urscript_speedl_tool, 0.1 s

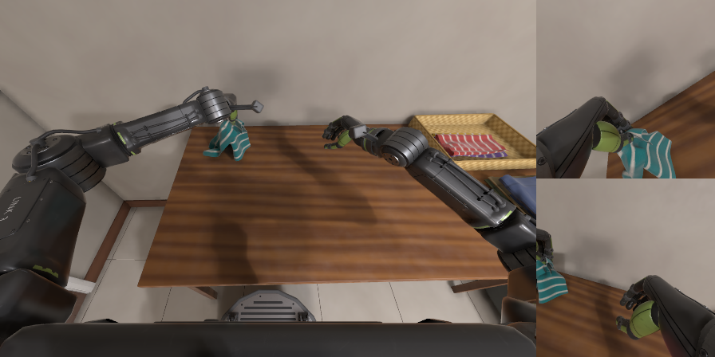R 182 397 458, -46 83 32, 5 -33 94, 19, tips 15 30 124, 21 64 125, 4 64 125, -13 64 122, -27 66 109. L -119 401 570, -1 94 33, 5 33 -94, 0, tips 14 -39 125, 21 -51 126, 3 -49 126, -12 -47 122, -28 -48 110. Base. Head 0 52. Camera 1355, 0 79 61, 100 0 0

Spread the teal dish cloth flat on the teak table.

speedl(in_tool([0.032, -0.028, 0.014, -0.18, 0.39, 0.31]), a=5) # right
rq_move(205) # right
set_thumb([0.000, 0.000, 0.000]) # right
set_index([0.000, 0.000, 0.000]) # right
set_middle([0.000, 0.000, 0.000]) # right
set_ring([0.000, 0.000, 0.000]) # right
set_little([0.000, 0.000, 0.000]) # right
speedl(in_tool([0.011, 0.004, -0.131, 0.10, -0.03, -0.09]), a=5) # left
rq_move(255) # left
set_thumb([0.000, 0.000, 0.000]) # left
set_index([0.000, 0.000, 0.000]) # left
set_middle([0.000, 0.000, 0.000]) # left
set_ring([0.000, 0.000, 0.000]) # left
set_little([0.000, 0.000, 0.000]) # left
set_base([0.000, 0.000, 0.00])
set_head([0.00, 0.00])
